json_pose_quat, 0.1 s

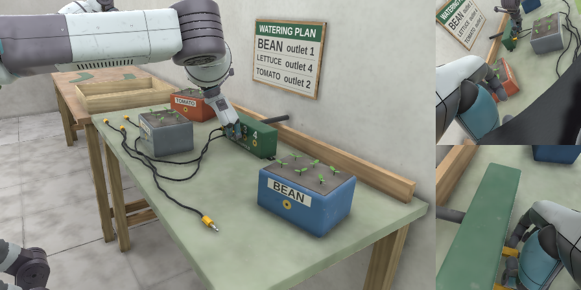R 837 -10 864, 35 29 -89, -9 -94 -34, 5, tips 21 41 131, 27 76 136, 9 56 78. L 640 621 1107, 0 0 -100, -49 87 0, 16, tips 25 -33 133, 25 -84 135, 8 -54 93. Base. Camera 225 -945 1306, 47 79 -40, 86 -51 0
{"right": {"position": [0.837, -0.010, 0.864], "rotation": [0.163, -0.970, 0.076, -0.166], "gripper": 0.005, "thumb": [0.021, 0.041, 0.131], "index": [0.027, 0.076, 0.136], "middle": [0.009, 0.056, 0.078]}, "left": {"position": [0.640, 0.621, 1.107], "rotation": [0.003, -0.255, 0.967, 0.002], "gripper": 0.016, "thumb": [0.025, -0.033, 0.133], "index": [0.025, -0.084, 0.135], "middle": [0.008, -0.054, 0.093]}, "base": [0.000, 0.000, 0.000]}

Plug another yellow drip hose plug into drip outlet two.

{"right": {"position": [0.838, -0.008, 0.882], "rotation": [0.163, -0.970, 0.075, -0.165], "gripper": 0.015, "thumb": [0.023, 0.032, 0.133], "index": [0.026, 0.084, 0.135], "middle": [0.009, 0.055, 0.084]}, "left": {"index": [0.026, -0.084, 0.135]}}
